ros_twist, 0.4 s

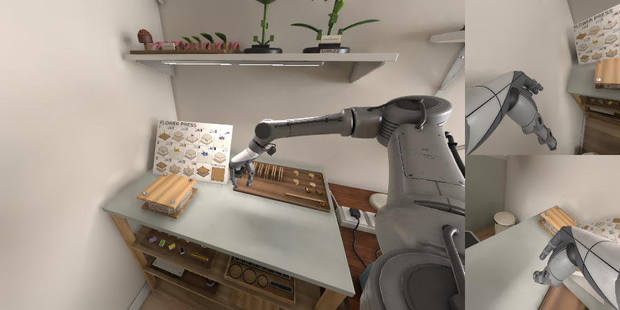R 569 -300 129, -16 -1 -99, 47 88 -8, 17, tips 14 26 134, 16 71 136, 7 47 80, -11 44 71. L 604 301 379, 0 0 -100, -100 0 0, 104, tips 9 10 133, 25 -112 135, 6 -113 135, -11 -113 131. Base. Head -27 30. Camera 136 -41 558, 77 -39 -51, -45 -89 0

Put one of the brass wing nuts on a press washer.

right_twist: {linear: {x: -0.072, y: -0.226, z: -0.032}, angular: {x: 0.01, y: -0.03, z: 0.50}}
right_gripper: {position: 0.011}
right_thumb: {thumb_x: 0.000, thumb_y: 0.003, thumb_z: -0.001}
right_index: {index_x: 0.000, index_y: -0.001, index_z: 0.000}
right_middle: {middle_x: 0.001, middle_y: 0.000, middle_z: 0.004}
right_ring: {ring_x: 0.000, ring_y: 0.000, ring_z: 0.002}
left_twist: {linear: {x: 0.000, y: -0.001, z: 0.000}, angular: {x: 0.00, y: 0.00, z: 0.00}}
left_gripper: {position: 0.104}
left_thumb: {thumb_x: 0.000, thumb_y: 0.000, thumb_z: 0.000}
left_index: {index_x: 0.000, index_y: 0.000, index_z: 0.000}
left_middle: {middle_x: 0.000, middle_y: 0.000, middle_z: 0.000}
left_ring: {ring_x: 0.000, ring_y: 0.000, ring_z: 0.000}
cmd_vel: {linear: {x: 0.000, y: 0.000}, angular: {z: 0.000}}
head: {pan: 0.00, tilt: 0.00}
